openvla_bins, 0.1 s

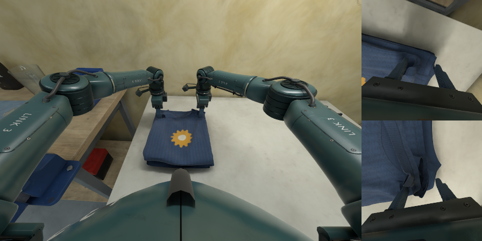R 103 -52 666, -1 68 73, -2 -73 68, 69. L -113 -51 667, -1 68 73, -1 -73 68, 69. Base. Head 0 46. Camera 1310, 0 -70 -72

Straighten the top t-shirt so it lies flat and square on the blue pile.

128 126 129 131 128 128 167 128 127 129 131 129 127 167 128 128 128 128 128
